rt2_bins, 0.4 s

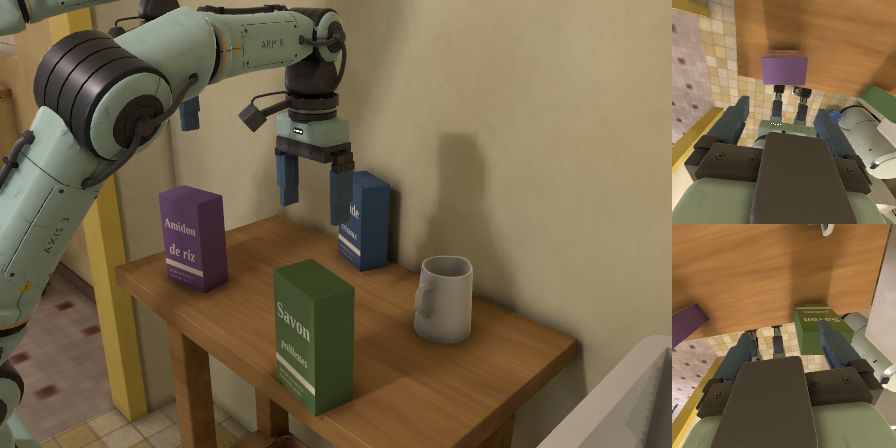R 378 -204 1010, 0 0 -100, 0 -100 0, 94. L 348 105 1089, 0 0 -100, 0 -100 0, 94. Camera -137 -774 1291, 65 66 -37, 72 -70 0

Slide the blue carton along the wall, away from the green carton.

0 135 132 126 129 122 133 54 128 128 128 128 128 128 0
